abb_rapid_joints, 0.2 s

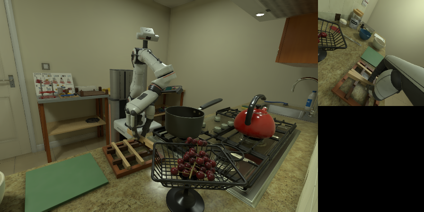R joints 17 7 101 -63 79 69, 542 -284 1004, 1 -2 -100, -6 -100 2, 0, tips 21 52 176, 23 80 178, 9 65 89, -14 60 80, -31 59 72. Torso joints 417. Base. Camera 1023 -616 1296, -72 64 -26, 65 75 6
MoveAbsJ [17.3,7.3,100.9,-62.8,78.6,68.9], vmax, fine, tool0;
g_MoveTo 0.0;
Set_thumb [21.2,52.5,175.8];
Set_index [22.8,79.7,177.8];
Set_middle [9.2,64.6,89.3];
Set_ring [-14.1,60.4,79.9];
Set_little [-31.0,59.1,72.2];
Set_torso [416.9];
Set_base [0.0,0.0,0.0];

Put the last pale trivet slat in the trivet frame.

MoveAbsJ [14.7,10.5,98.5,-64.3,85.7,73.0], vmax, fine, tool0;
Set_thumb [23.3,71.1,169.3];
Set_index [25.7,61.7,171.1];
Set_middle [9.2,64.5,89.0];
Set_ring [-14.7,60.0,80.0];
Set_little [-30.3,58.7,72.7];
Set_base [-0.2,0.0,0.0];
